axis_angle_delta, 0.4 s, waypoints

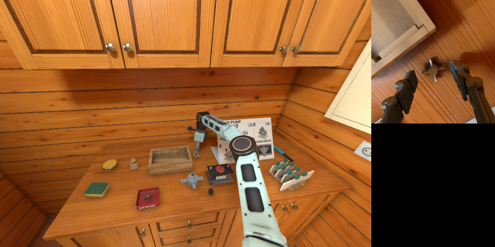R 710 98 51, 2 10 -100, 99 -17 0, 58. Base. Camera 10 140 661, 88 5 -48, 6 -100 0

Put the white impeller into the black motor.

position: 0.0 -0.1 -2.3; rotation: -0.67 -0.21 -0.71 0.5; gripper: 5.3
base: 0.0 0.0 0.0
